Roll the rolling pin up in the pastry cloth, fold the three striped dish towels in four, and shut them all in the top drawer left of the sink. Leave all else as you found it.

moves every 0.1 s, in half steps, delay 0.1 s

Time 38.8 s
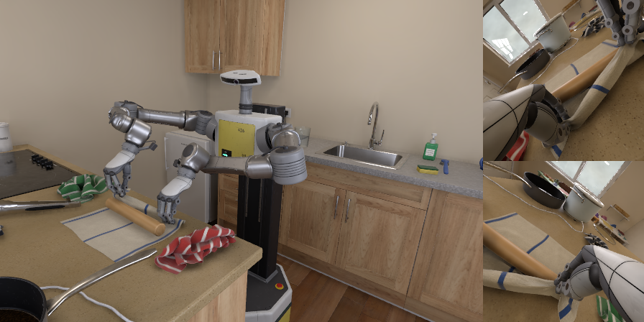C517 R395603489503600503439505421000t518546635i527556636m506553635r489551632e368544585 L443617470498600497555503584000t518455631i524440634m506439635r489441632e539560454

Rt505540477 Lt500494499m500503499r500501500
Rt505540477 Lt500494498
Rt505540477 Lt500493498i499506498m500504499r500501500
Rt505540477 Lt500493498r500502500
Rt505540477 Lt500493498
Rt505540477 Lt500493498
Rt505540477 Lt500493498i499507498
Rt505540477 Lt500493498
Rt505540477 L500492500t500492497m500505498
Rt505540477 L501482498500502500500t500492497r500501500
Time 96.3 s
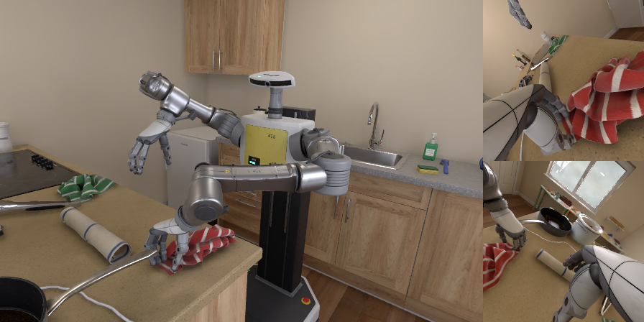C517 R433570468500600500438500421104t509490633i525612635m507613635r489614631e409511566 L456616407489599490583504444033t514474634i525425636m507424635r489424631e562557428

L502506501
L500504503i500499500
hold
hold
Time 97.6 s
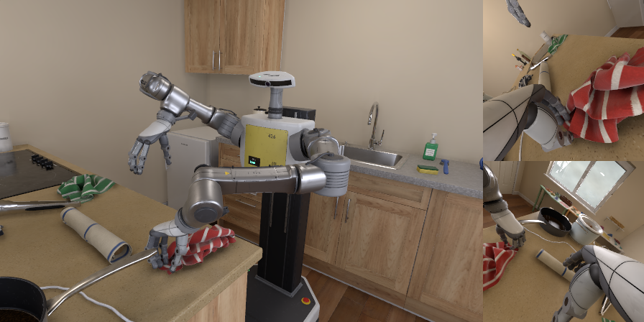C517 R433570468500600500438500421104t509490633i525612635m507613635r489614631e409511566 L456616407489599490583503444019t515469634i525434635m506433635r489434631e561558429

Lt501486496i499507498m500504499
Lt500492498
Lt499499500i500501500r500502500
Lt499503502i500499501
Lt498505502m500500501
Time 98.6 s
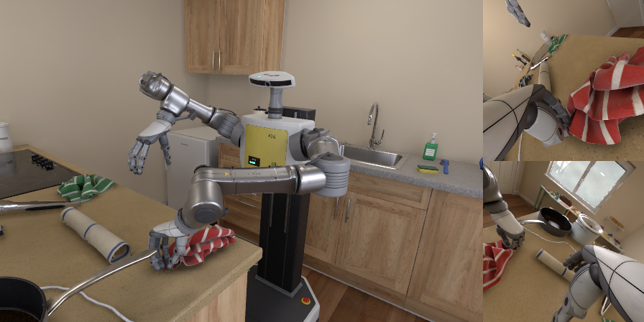C517 R433570468500600500438500421104t509490633i525612635m507613635r489614631e409511566 L456617407489599490583504444000t518454631i524442634m506440634r489442631e561558429

Lt499496499
Lt499496499i499504499r500501500
Lt499496499m500501500
L503496503t500495499r500502500e490494499
L503486503t500494498i499505498m500501499
L503478505t500495498
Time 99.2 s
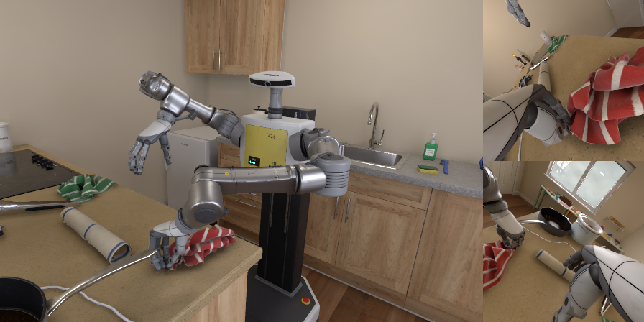C517 R433570468500600500438500421104t509490633i525612635m507613635r489614631e409511566 L456616407489599490583504444000t518453632i524443634m506442634r489444631e561557429

L505474507t499500500i500503499m500500501
L503474505t499500500
L505474504t498508503i501497501m500497502
L505476504t499504502i500501501m500501501r500504500
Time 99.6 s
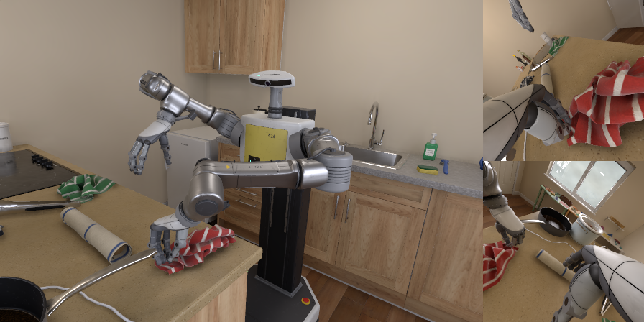C517 R433570468500600500438500421104t509490633i525612635m507613635r489614631e409511566 L457612408489599490583504444000t518454632i525443634m506442634r489445631e562554428

L503476505t500500502i500503501m500504501
L502482504r500499500
Li500502499m500501499
Lt501493498i499505499m500502499
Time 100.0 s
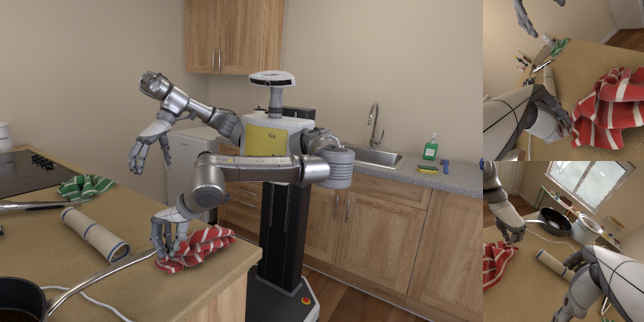C517 R433570468500600500438500421104t509490633i525612635m507613635r489614631e409511566 L457608408489599490583503444000t517457635i525444636m506445636r489448631e563552428

Lt501489496i499507497m500503498
Lt501488495m500504498
Lt500498499i499502499m500501500
Lt500497499
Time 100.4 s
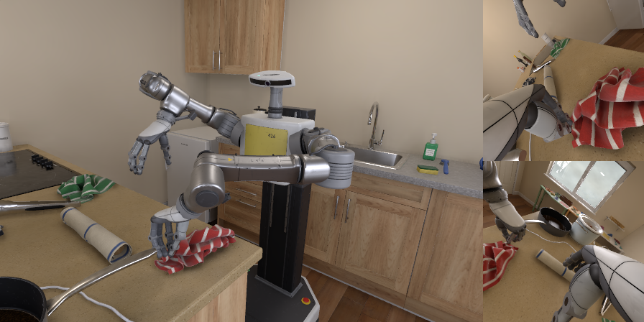C517 R433570468500600500438500421104t509490633i525612635m507613635r489614631e409511566 L457607408489599490583504444000t518455634i525447635m507446634r489445632e563552428

hold
hold
Li501500500
hold
Li501499500
Lt501497499
hold
Li500498500
Li500498500
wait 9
Li501498500
Lt501497498i501498500
hold
hold
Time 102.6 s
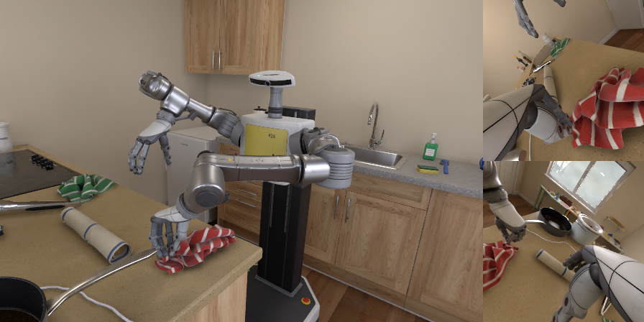C517 R433570468500600500438500421104t509490633i525612635m507613635r489614631e409511566 L457608408489599490583504444000t517458634i525447635m507446635r489445632e563552428

L505494504501488498500t501496499
L506490505503474500500t500502500i502492501m500494501r500494500
L509488505503468500500t498514500i502481502m500482501r500488500
L509488505504470498500t496523500i502474502m500479500r500476501
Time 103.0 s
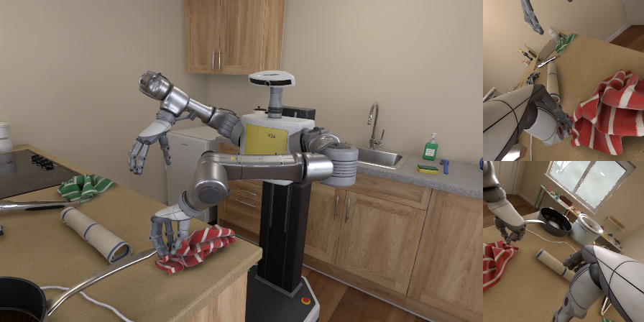C517 R433570468500600500438500421104t509490633i525612635m507613635r489614631e409511566 L458607408491599490589504455000t517459634i526445636m507443636r489442631e565551428

L507490504504470498500t497520500i501477499m500486499r500483500
L506492502504470501500i499486498m500488500r500490499
L506494502504470501500r500494499e511476502
L507494504504470498500m500495500r500496500
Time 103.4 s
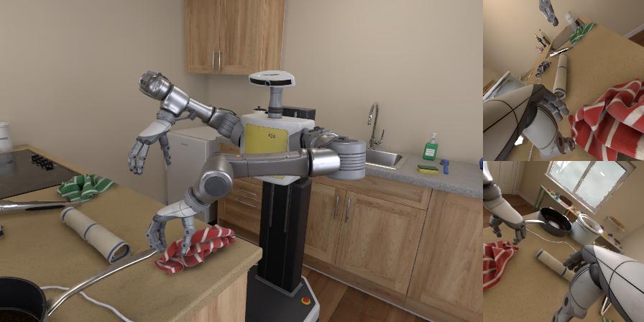C517 R433570468500600500438500421104t509490633i525612635m507613635r489614631e409511566 L459605409494599492597504476045t513481634i526418636m507421635r489422631e570547428

L507494504503468500500t500499500i499500500
L507498504503468500500
L509500502504470501500i499501500
L509500502503470503500
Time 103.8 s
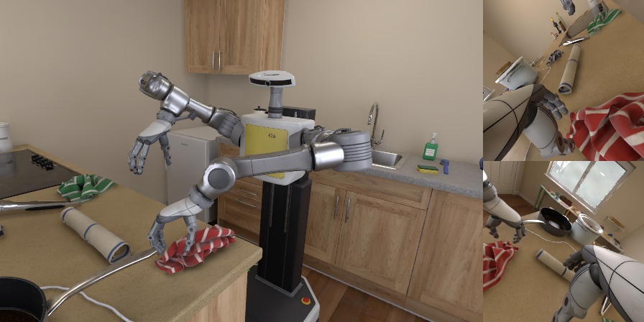C517 R433570468500600500438500421104t509490633i525612635m507613635r489614631e409511566 L461605409496600494600504499046t514480634i525418636m507419635r489418631e573541428

L509502502502470504500
L509502502503470503500
L509504502505470504500
L507504501503470503500
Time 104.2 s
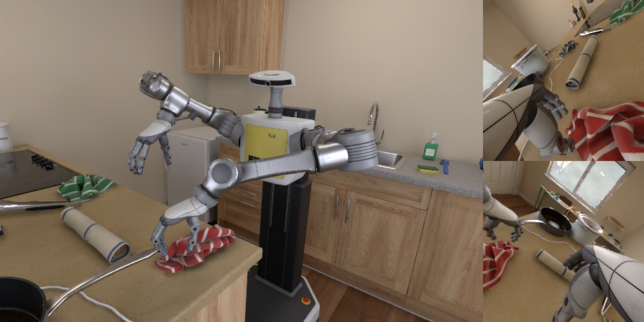C517 R433570468500600500438500421104t509490633i525612635m507613635r489614631e409511566 L462605409495600495597506522046t514480634i525418636m507419635r489418631e576541428

L506506502503470503500
L503508503503470503500
L503508503503480503500
L502510504502490501500
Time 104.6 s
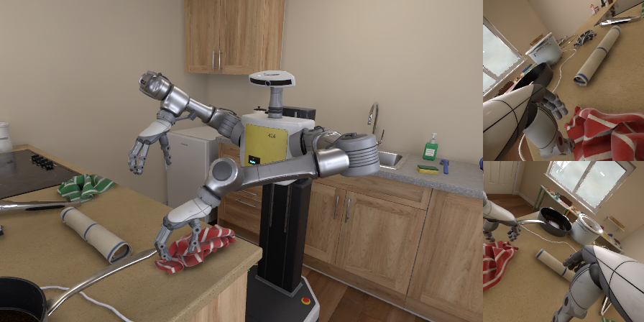C517 R433570468500600500438500421104t509490633i525612635m507613635r489614631e409511566 L463607409494600497590507543046t514480634i525418636m507419635r489418631e578544428

L502514501500496500500
L500518503
L500520503e493510499
L500522503e490510499
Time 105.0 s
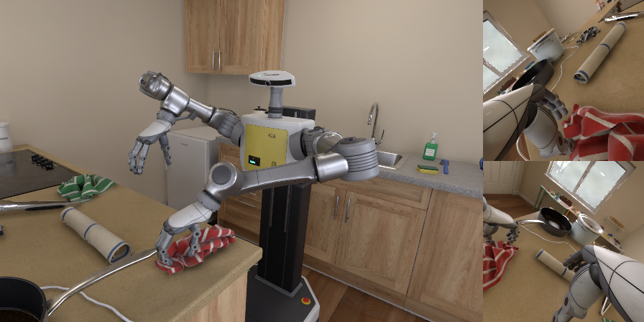C517 R433570468500600500438500421104t509490633i525612635m507613635r489614631e409511566 L463611409494600497589507545046t514480634i525418636m507419635r489418631e577546427

L500524500
L500524500
L499514502
L500504503
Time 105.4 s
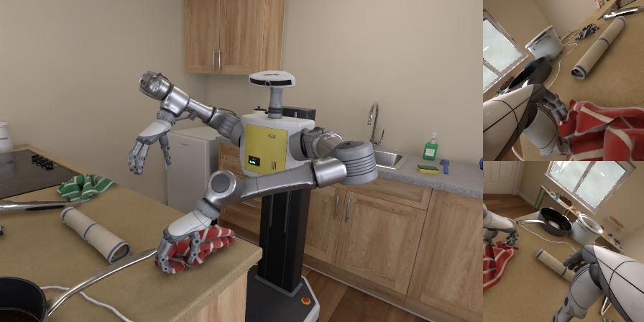C517 R433570468500600500438500421104t509490633i525612635m507613635r489614631e409511566 L463616409494600497589507545046t514480634i525418636m507419635r489418631e577549427

hold
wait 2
Lt500499500i500502500m500502500r500502500
Lt501496500i500506500m500505500r500505500
Lt501492500i500509500m500508500r500509500
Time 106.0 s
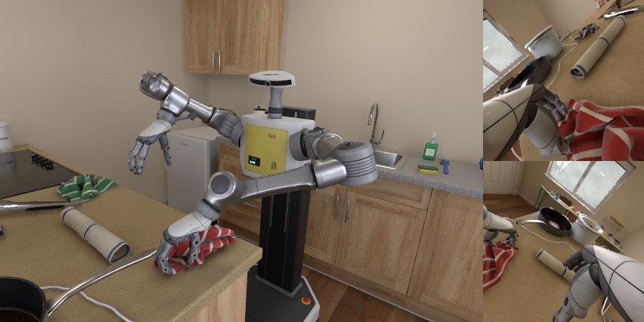C517 R433570468500600500438500421104t509490633i525612635m507613635r489614631e409511566 L463616409494600497589507545044t514480634i525419636m507420635r489419631e576549427

Lt502490500i500510500m500510500r500510500
Lt502490501i500506500m500505500r500505500
Lt501496501i500506500m500505500r500505500
Lt500497500m500504500
